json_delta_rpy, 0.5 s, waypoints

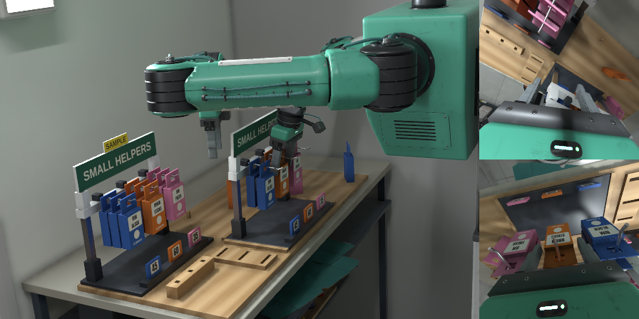R 458 -71 180, 24 0 -97, 1 100 1, 72. L 567 79 264, 1 0 -100, 38 -93 0, 72. Base. Camera -272 1444 724, 47 -83 -29, -88 -47 -8

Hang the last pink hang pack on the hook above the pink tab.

{"right": {"position": {"x": -9.7, "y": -0.7, "z": 35.4}, "rotation": {"roll": 0.0, "pitch": -0.1, "yaw": 0.0}}, "left": {"position": {"x": -0.1, "y": -0.3, "z": 0.0}}}
